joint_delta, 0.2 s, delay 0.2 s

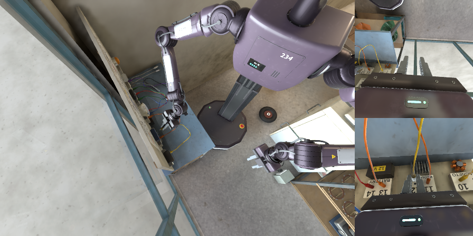R joints 23 57 -69 100 -7 -57 105, 472 -304 109, 53 -26 -81, 44 90 1, 11. L joints 63 66 -77 127 -71 -24 115, 406 198 284, 26 -14 -96, 48 88 0, 30. Torso joints 934. Base. Camera 632 -44 1125, -24 -21 -95, -56 83 -4

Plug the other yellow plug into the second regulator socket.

R515488483474535502471489 B500500500
